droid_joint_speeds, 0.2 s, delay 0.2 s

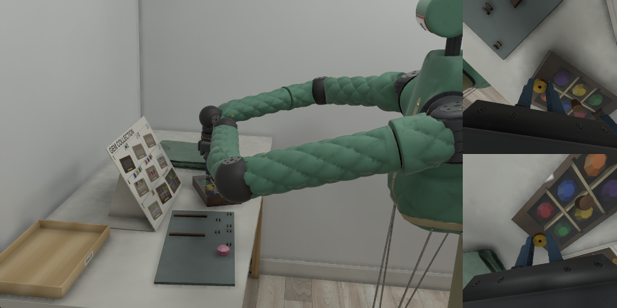R joints 71 61 -82 99 -101 83 -135, 772 -435 61, 0 0 -100, 13 99 0, 24. L joints 73 3 -88 87 -107 90 126, 696 -259 62, 0 0 -100, 68 -73 0, 24. Torso joints 688. Base. Camera 478 1511 758, 10 -95 -30, -99 -12 3

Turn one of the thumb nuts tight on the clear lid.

[0.04, -0.01, -0.04, 0.00, -0.01, 0.01, 2.11, 0.87, 0.11, -0.01, -0.12, -0.02, 0.11, -0.08, -1.52, 0.87, -0.002, 0.000, 0.000, 0.00]
